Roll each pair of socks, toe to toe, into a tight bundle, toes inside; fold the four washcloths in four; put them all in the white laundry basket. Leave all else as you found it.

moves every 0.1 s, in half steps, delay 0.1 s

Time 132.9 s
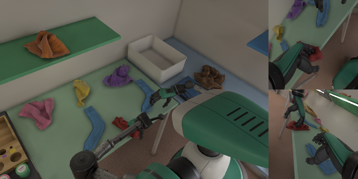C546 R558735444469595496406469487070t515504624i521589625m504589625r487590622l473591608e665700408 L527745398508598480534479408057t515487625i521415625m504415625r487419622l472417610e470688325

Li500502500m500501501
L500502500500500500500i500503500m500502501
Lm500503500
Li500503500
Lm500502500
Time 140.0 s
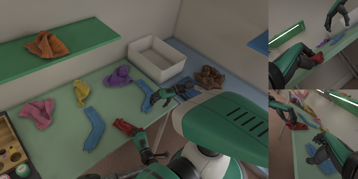C546 R558735444469595496406469487070t515504624i521589625m504589625r487590622l473591608e665701408 L526748401474565571522576439006t516467625i522446627m504446627r488452622l473451609e474706312

L499490501473498489500e488480505
L500488503471498489500e490476510
L500488503471496489500e493478510
L500488503468496489500e494480511
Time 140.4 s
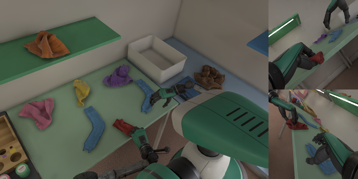C546 R558735444469595496406469487070t515504624i521589625m504589625r487590622l473591608e665701408 L526747401478578559528563427006t516468625i522446627m504447626r488452622l473451609e472702313

L500488503468496489500m500507497e494482514
L500488503469498488500e495482515
L498490504469498488500e497480517
L498490504469496488500e499482520
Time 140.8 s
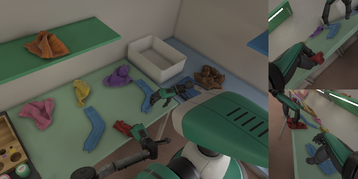C546 R558735444469595496406469487070t515504624i521589625m504589625r487590622l473591608e665701408 L526745401484591539535542416006t516468625i522447626m504447626r488453622l473451609e470698315

L498488504469494488500e501484521
L497490506471494486500e502484520
L498490507471494486500
L498490507469494485500
